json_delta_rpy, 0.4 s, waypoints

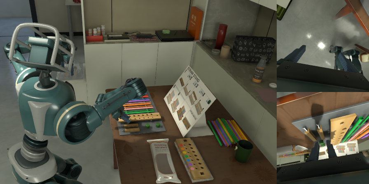R 449 -77 828, 61 -36 -71, 51 86 1, 24. L 353 440 972, 0 0 -100, 0 -100 0, 110. Base. Camera -355 -1002 1766, 59 62 -52, 74 -67 4

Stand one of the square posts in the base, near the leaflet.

{"right": {"position": {"x": 1.0, "y": -1.8, "z": -42.8}, "rotation": {"roll": -0.5, "pitch": 0.2, "yaw": -0.4}}, "left": {"position": {"x": -0.1, "y": 0.0, "z": 0.1}}, "base": {"forward": 0.2, "left": 0.0, "turn_left": 0.0}}
